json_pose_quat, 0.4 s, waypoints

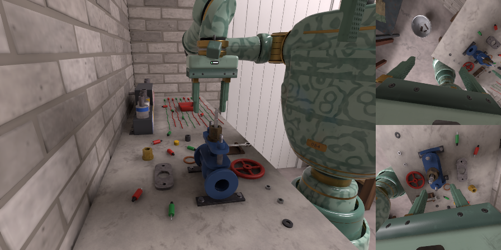R 496 -98 206, 1 -1 -100, 94 -35 1, 56. L 513 231 356, 0 0 -100, 0 -100 0, 110. Base. Camera 771 288 334, -45 -82 -35, -88 48 0
{"right": {"position": [0.496, -0.098, 0.206], "rotation": [0.005, 0.820, 0.572, 0.001], "gripper": 0.056}, "left": {"position": [0.513, 0.231, 0.356], "rotation": [0.000, -1.000, 0.000, 0.001], "gripper": 0.110}, "base": [0.000, 0.000, 0.000]}

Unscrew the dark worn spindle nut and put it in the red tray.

{"right": {"position": [0.497, -0.069, 0.189], "rotation": [0.004, 0.832, 0.554, 0.005]}}
